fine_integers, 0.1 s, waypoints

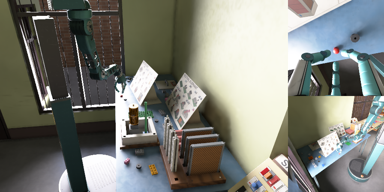R 413 283 821, 0 0 -100, -91 -42 0, 34, tips 0 -25 152, 22 13 152, -22 13 152. Base. Camera -188 -1217 1565, 43 78 -44, 87 -49 -1
41267,28273,82070,-26420,16909,-4,3413,0,-2516,15218,2188,1263,15244,-2222,1283,15241,0,0,0

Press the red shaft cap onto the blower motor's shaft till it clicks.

41148,28299,78593,-26363,17018,-20,3420,0,-2521,15216,2204,1257,15240,-2238,1277,15237,0,0,1
